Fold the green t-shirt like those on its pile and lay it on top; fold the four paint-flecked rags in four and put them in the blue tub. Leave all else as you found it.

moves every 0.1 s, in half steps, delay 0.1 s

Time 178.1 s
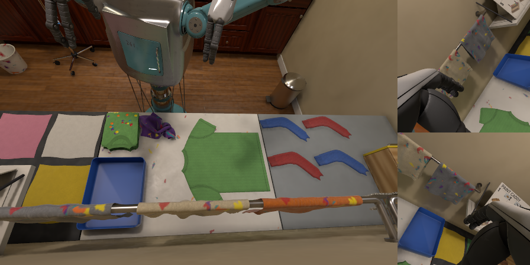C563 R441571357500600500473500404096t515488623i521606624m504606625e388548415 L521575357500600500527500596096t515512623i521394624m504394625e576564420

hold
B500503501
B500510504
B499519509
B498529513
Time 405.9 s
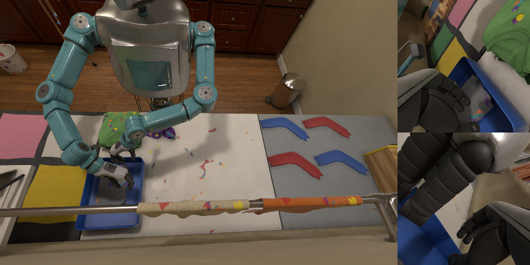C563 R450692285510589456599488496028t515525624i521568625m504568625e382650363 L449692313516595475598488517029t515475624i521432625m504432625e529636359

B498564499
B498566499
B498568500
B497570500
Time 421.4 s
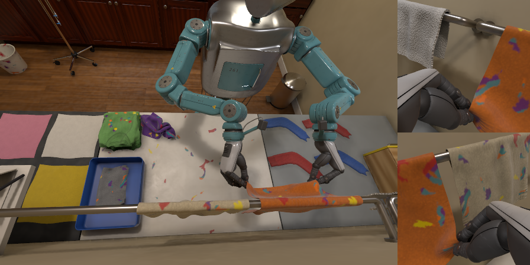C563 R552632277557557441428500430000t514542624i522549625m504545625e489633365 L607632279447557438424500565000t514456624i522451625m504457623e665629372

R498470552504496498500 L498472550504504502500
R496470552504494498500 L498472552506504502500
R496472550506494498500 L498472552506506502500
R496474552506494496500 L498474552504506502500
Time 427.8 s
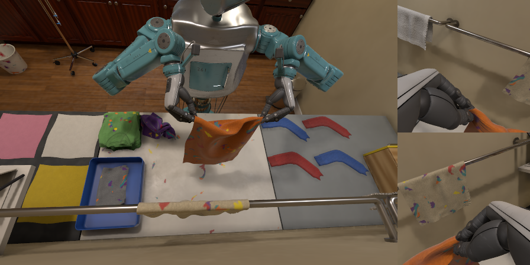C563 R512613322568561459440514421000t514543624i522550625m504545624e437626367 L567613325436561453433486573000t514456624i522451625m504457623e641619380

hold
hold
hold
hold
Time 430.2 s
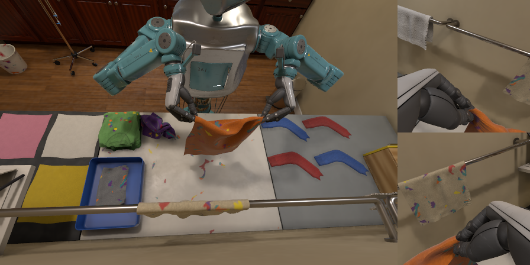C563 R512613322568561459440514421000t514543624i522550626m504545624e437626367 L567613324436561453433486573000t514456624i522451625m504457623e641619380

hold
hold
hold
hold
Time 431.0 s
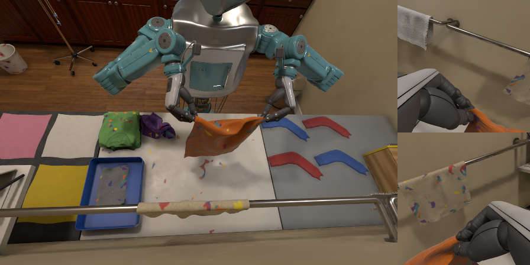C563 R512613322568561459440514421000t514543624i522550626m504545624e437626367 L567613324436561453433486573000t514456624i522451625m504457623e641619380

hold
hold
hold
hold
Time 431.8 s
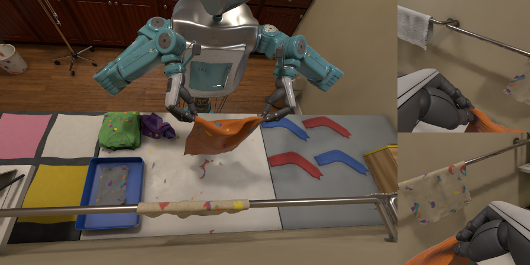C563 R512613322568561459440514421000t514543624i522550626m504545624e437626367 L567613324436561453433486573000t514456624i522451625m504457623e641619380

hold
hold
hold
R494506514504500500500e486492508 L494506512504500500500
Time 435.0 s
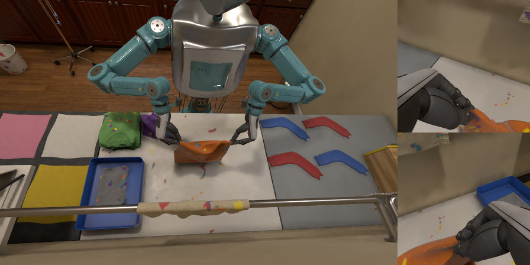C563 R500663321566574483443533425000t514544624i522550626m504545624e422643381 L554663323436574478438467571000t514455624i522450626m504457623e635637377

R501538462 L501538462500504498500
R501538462498498502500 L501536462498504498500
R501536462500498504500 L501536462498502496500
R501534464500498504500 L501536464498502496500
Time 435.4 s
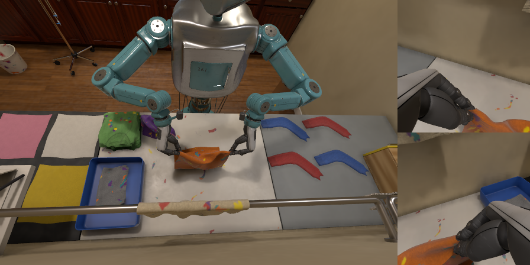C563 R500671313564575484444531423000t514544624i522550626m504545624e424646380 L555671315437575479439469573000t514455624i522450626m504457623e633641376

R503532464498498504500 L501532464
R501532466498498504500 L501530466500502498500
R501530466498496502500 L501530466500502496500
R501528466500498502500 L501530468500502496500
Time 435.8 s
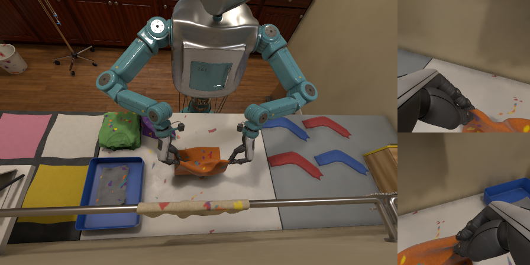C563 R500677305563576485445529422000t514544624i522550626m504545624e428649378 L555677307439576480439471574000t514455623i522450626m504457623e630643375

R501528468500498504500 L501528468498502496500
R501526472498498504500 L501524470498502496500
R501524474498498504500 L501522472
R501522474 L501522474500502498500e488500494
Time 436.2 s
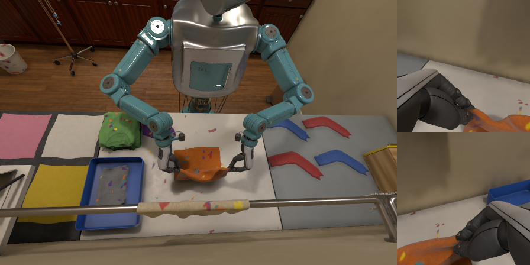C563 R500683299561578485446528421000t514544624i522550626m504545624e431651376 L555683301440578481440472575000t514455623i522450626m504457623e626645374

R501520474500498504500 L503522476500502496500
R503518478 L501518478
R501514482500498502500 L499514480498502498500
R500510488 L500508488
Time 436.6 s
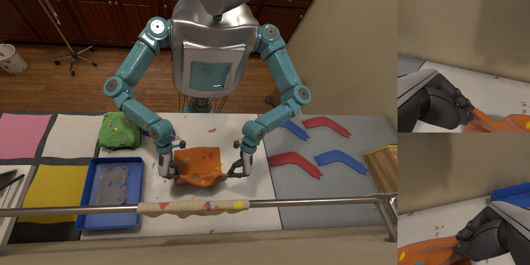C563 R501687294560579486446527420000t515544624i522550626m504545624e435652374 L555687296441579481440474576000t514455623i522450626m504457623e624645373

hold
L500500500
hold
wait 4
R498502508 L498502510502498500500
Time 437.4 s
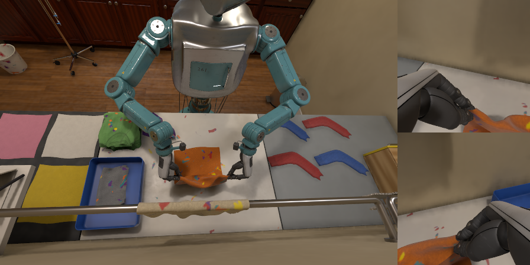C563 R501687294560579486446526420000t514544624i522550626m504545624e435652374 L555687296442579481441474576000t514455623i522450626m504457623e624646373

R495504518502498500500 L497502520
R493506524504496500500 L495504526504496500500
R495508526506496498500 L495506528506496502500
R495510526506498498500 L495510530506496502500
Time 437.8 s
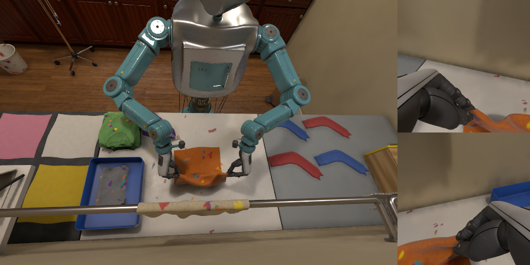C563 R500688298560579488448528420000t515544624i522550626m504545624e432652376 L554688300442579481439473574000t514455623i522450626m504457623e625647373

R493512528506498498500e482496511 L495510532506494502500
R493514532506496498500 L493512536506494502500
R493516532508498498500 L493514536506496502500
R495520532508498498500 L495516536506496502500e508506506
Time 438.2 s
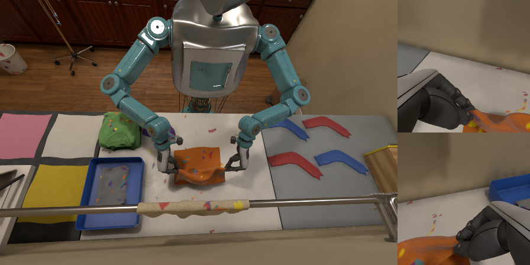C563 R498691304561579493449532420000t515544624i522550626m504545624e429652379 L553690307441579482437469571000t514455623i522450626m504457623e626649375

R495520530508498500500 L495518536506496502500e506504506
R495524530506500500500 L495522536506496500500
R495528532506502500500 L495526534508496502500
R495532530506502500500 L495530532508496502500
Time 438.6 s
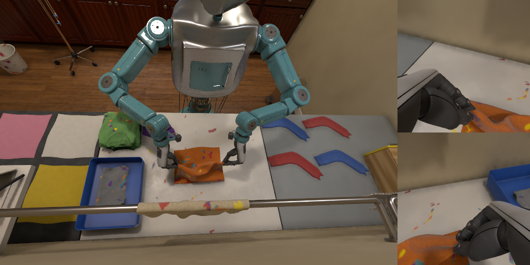C563 R497696311562579497449536422000t515544624i522550626m504545624e426654382 L552694314441579484435465568000t514455623i522450626m504457623e627651377

R497532528508504498500 L497532532508496502500
R497534528508504498500 L497536532508496502500
R497534530506504500500 L497538530506498502500
R497534528506504500500 L495538530506498500500
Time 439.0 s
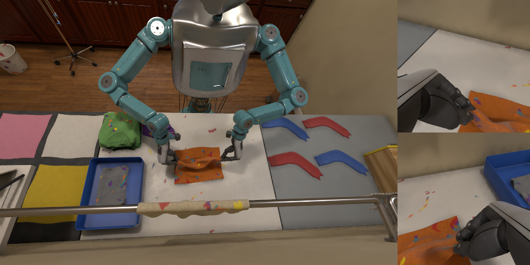C563 R497703317562578499448540425000t515544624i522551626m504545624e424656385 L551701321440579486434460564000t514455623i522450626m504457623e628655379

R497532528506504500500 L495536530506498500500
R497530526506502500500 L497532528506496502500
R497530526506502500500 L497532528506496502500e504512508
R497528524506504498500 L497530526506496502500
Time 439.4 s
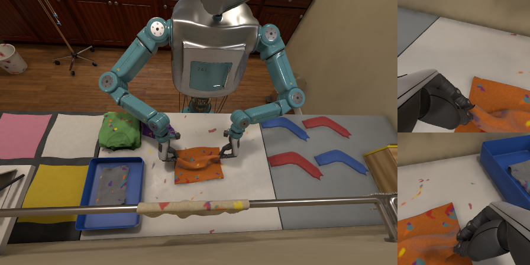C563 R496709322562579501446543428000t515544624i522551626m504545624e423659388 L551709327439578488433457561000t514455623i522450626m504457623e628659381

R497526524 L497526524
R497522522504502500500 L499524524504498502500
R499522520504502500500 L499524522504498502500
R499518516504502500500 L499522518504498500500
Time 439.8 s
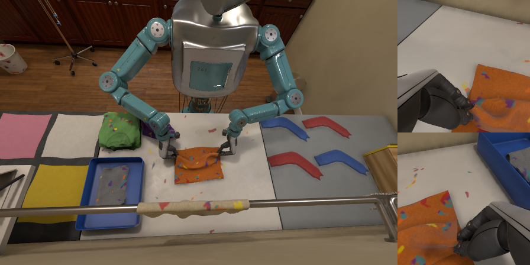C563 R495714327562578502445546430000t515544624i522551626m504545624e422661390 L550714332438578489432455558000t514455623i522450626m504457623e628661383

R498516514504502500500 L500518514504498500500
R498510508 L500508508
hold
L500500500
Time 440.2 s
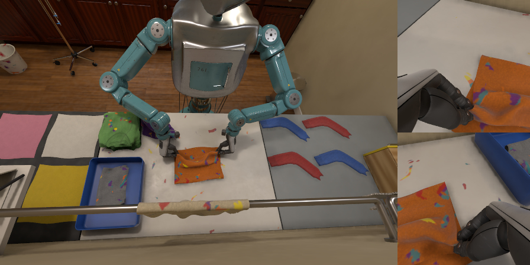C563 R495717330562578503444547432000t515544624i522551626m504545624e422662391 L550717335438578490432453556000t514455623i522450626m504457623e628663384

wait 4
R502498500
hold
hold
hold
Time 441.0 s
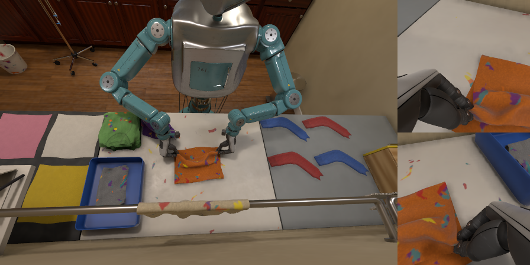C563 R495717330562578503444547432000t515544624i522551626m504545624e422662391 L550717335438578490432453556000t514455623i522450626m504457623e628663384

R500500502504500500500 L500500500504500500500
R500500502510500500500 L500500502510500500500
R498502502518500501500e507490482 L500500502518500501500
R498502502526500501500 L500502502526500501500
R498502504532500501500 L498502504532500501500
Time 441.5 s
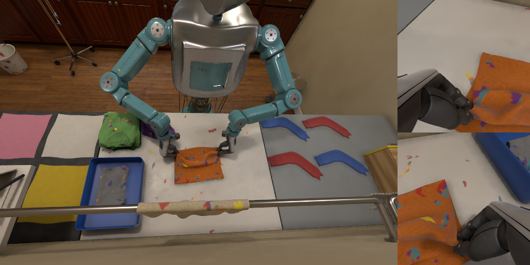C563 R495717330562578508444551435000t515544624i522551626m504545624e423661389 L550717335438578495432449553000t514455623i522450626m504457623e628662383

R500502506536500501500 L498502504536500501500e481484479
R500502506538500501500 L500502504538500501500
R500502506536500501500 L500500504536500501500
R500502506534500501500 L500502504534500501500
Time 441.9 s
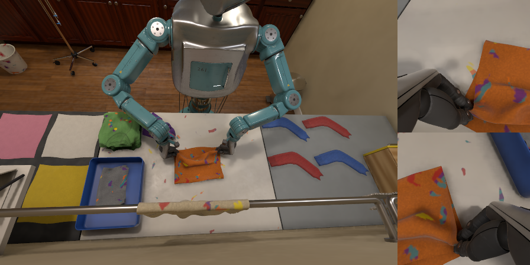C563 R495717332562573529443567452000t515545624i522551626m504545624e429659382 L550718337437576517433436537000t514455623i522450626m504457623e623659378

R500502506530500501500 L500502504530500501500
R500502504522500501500 L500502504522500501500
R500500502514500500500 L498500502514500500500
hold
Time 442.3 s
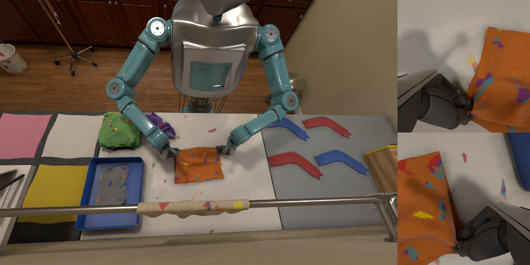C563 R495717334561567542443575465000t515545624i522551626m504545624e434659379 L550718339436571531433430524000t514455623i522450626m504457623e619659376

hold
hold
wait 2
R500502500 L502502500
hold
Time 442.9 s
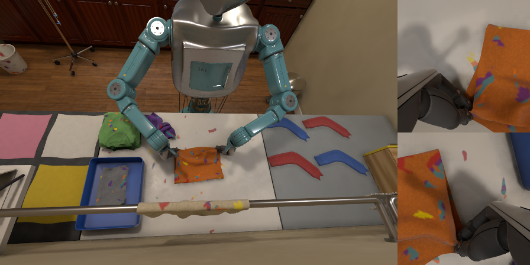C563 R495717334561566543443575466000t515545624i522551626m504545624e434659379 L549717339436570532433429523000t514455623i522450626m504457623e618659376

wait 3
R498500500t504528485i496478489m501493495 L502498500t505473485i496521489m501505496
R496498502t502511494i498493497m500505500 L504498500t503490494i498506497m500495500
R494496502t501490500i500507499m499514501 L506498500t501510501i500492500m499487502
R494496500t500482501i499509499m500518501 L506496502t501518502i499489500m500484502
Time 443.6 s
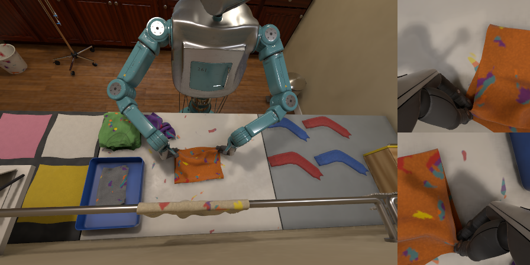C563 R494717334561566543443575466000t515546623i522552626m504547624e433659379 L550717339436570532433429523000t514454622i522449626m504454623e619659377

R494498500t500479502i498511498m500519502 Lt501521502i499484499m500487501
R496498500t500486501i499511499m501512500 L504496500t501515501m501489501
R496498500t500496500i499506500m500504500 L506498500t500505500i499495500
R492496500i500502501m500503501 L508496500t500499500
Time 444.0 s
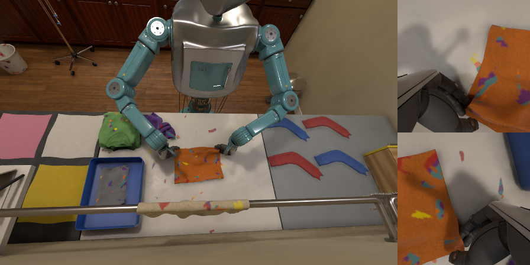C563 R494717334561566543443575466021t515527624i521563624m504563625e433659379 L551717339436570532433429523021t515473624i521435625m504439625e620659377

R482494501t500502500m500503501 L516494503m500498500
R474490501 L524490503i500501500
R470488501m500499500 L530486503
R472486501 L530486503
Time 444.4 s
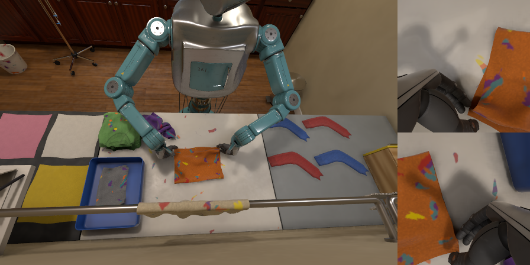C563 R489715334561566543443575467023t515528624i521566625m504567625e430657381 L555715339437570532433429523022t515472624i521434625m504435625e624658378

R482492501 L518492503
hold
R500500500
hold
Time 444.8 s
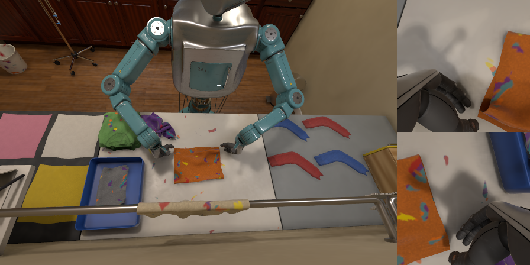C563 R486714334561566543443575467022t515528624i521566625m504565625e428657382 L558714340436570532433429523022t515472624i521434625m504434625e626657379

hold
hold
R500490498496488508500t500497500i500503500m500503500 L500488498498512492500t500503500i500497500m500497500
R500478498492478514500t500491500i500508500m500509500 L500478496494522486500t500509500i500491500m500491500
R500472498489472516500t500486500i500514500m500514500 L500472496493528484500t500514500i500486500m500486500
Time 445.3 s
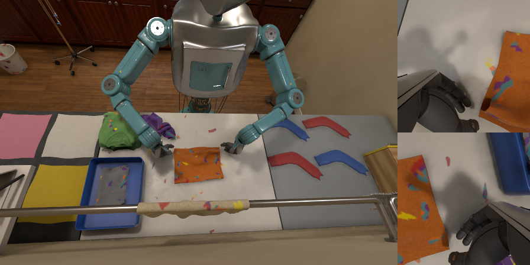C563 R486712334557569545442572462025t515527624i521567625m504567625e428656381 L558712340441573535432432527025t515473624i521433625m504433625e625657378

R500474498487470516500t500483500i500517500m500517500 L500474498493528484500t500517500i500483500m500483500
R502474496487470516500t500482500i500518500m500518500 L498476498491528484500t500518500i500483500m500483500
R502478498488470514500t500481500i500518500m500518500 L496478496490530486500t500519500i500482500m500482500e485472481
R504482498488470512500t500483500i500516500m500516500 L498484496490530486500t500517500i500486500m500484500
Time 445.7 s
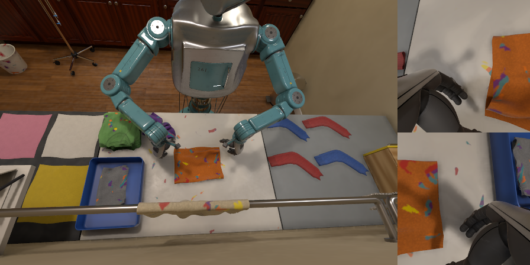C563 R486707334536579549446561442071t515504625i521590626m504590626e430652377 L559707339459582541433443547071t515496625i521410626m504410626e621650373

R504486496486472512500 L498486498490530486500i500490500
R504490494484472511500e500484492 L496488500488532488500
R504490494484472509500 L494490498486532490500
R504490492484472507500 L494492498486532492500
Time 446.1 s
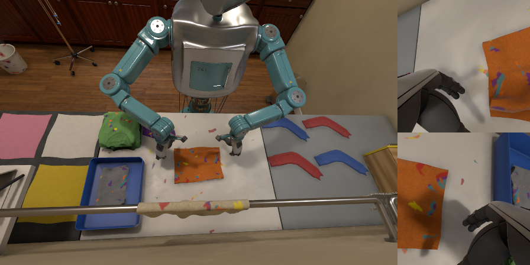C563 R486705333520587545455549425092t515493624i521601626m504600625e430649376 L559705339477588541441454566092t515507624i521400626m504400625e619647371

R506492490484472507500 L494492498484532491500
R506492488482472505500 L494492498482532493500
R506492488482472503500 L494492500482532493500
R504494486480472503500 L496492500484532495500
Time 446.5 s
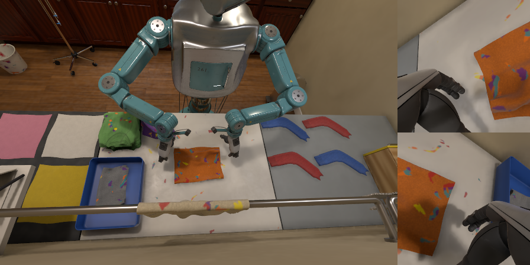C563 R487703330507593537470537412092t515493624i521601626m504600625e429648376 L558703338491594533456466583092t515507624i521400626m504400625e620645371

R507494484480472503500 L494494498484532497500
R507494482482472501500 L494494498484534499500
R507494482482470499500 L494496500484534501500e520488505
R507496482484470497500 L494496500484534501500
